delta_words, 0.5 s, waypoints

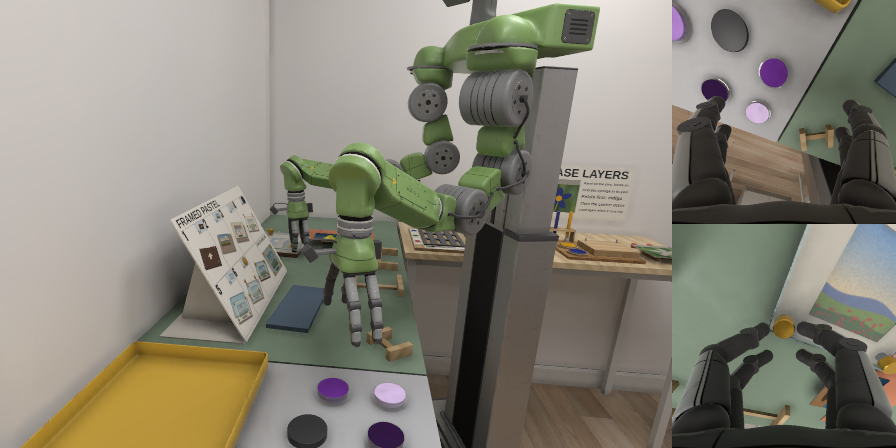R -110 428 1352, 8 100 2, -26 0 97, 29, tips 18 -23 147, 18 22 147, -18 22 146, -18 -22 146. L 38 339 656, 0 100 0, -32 0 95, 126, tips 18 74 147, 18 -74 147, -18 -74 147, -18 74 147. Base. Camera 478, 1 26 97, 100 -4 0

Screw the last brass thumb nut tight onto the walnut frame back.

R right 0 tipaway 0 close 22t500506500i500494499m500494499r500505499 L right 0 B500500500
